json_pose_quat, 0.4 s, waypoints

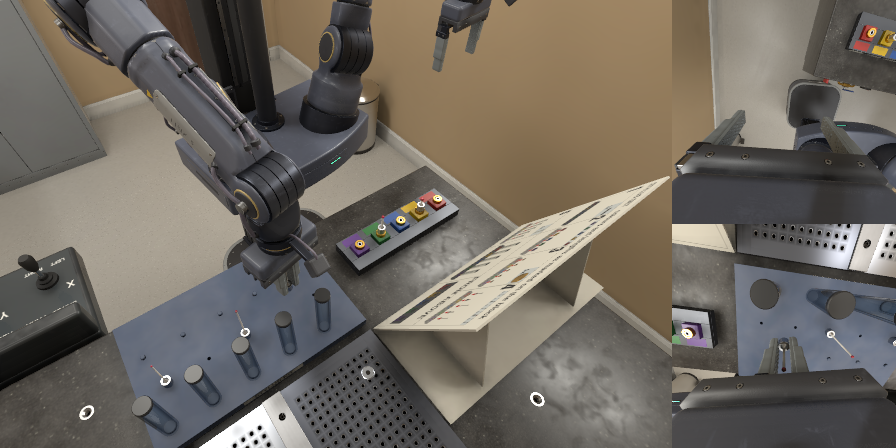R 451 -295 102, 0 0 -100, 10 -99 0, 15. L 311 301 239, 0 0 -100, 0 -100 0, 110. Base. Camera 762 -464 664, -48 43 -77, 67 74 0
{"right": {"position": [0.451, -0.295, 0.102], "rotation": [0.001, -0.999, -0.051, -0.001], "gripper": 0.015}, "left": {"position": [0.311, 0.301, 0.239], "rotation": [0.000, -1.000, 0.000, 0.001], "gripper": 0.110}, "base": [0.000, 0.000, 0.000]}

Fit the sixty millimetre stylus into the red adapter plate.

{"right": {"position": [0.455, -0.207, 0.123], "rotation": [-0.001, -0.963, -0.270, 0.000], "gripper": 0.000}, "left": {"rotation": [0.000, -1.000, 0.000, 0.000]}}
